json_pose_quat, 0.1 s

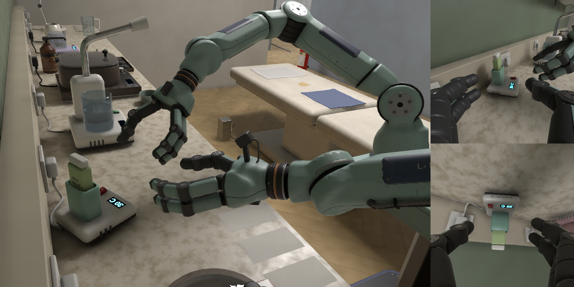R 801 -322 1007, 69 36 -62, -46 89 0, 104, tips 0 -64 177, 15 63 178, -15 63 178. L 795 -112 1039, 65 -72 -24, -74 -67 0, 84, tips 0 54 176, 15 -52 178, -15 -52 178. Camera 995 410 1398, -42 -79 -46, -90 44 6
{"right": {"position": [0.801, -0.322, 1.007], "rotation": [0.421, -0.212, 0.876, 0.104], "gripper": 0.104, "thumb": [0.000, -0.064, 0.177], "index": [0.015, 0.063, 0.178], "middle": [-0.015, 0.063, 0.178]}, "left": {"position": [0.795, -0.112, 1.039], "rotation": [0.250, 0.721, -0.317, 0.564], "gripper": 0.084, "thumb": [0.000, 0.054, 0.176], "index": [0.015, -0.052, 0.178], "middle": [-0.015, -0.052, 0.178]}}

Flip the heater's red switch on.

{"done": true}
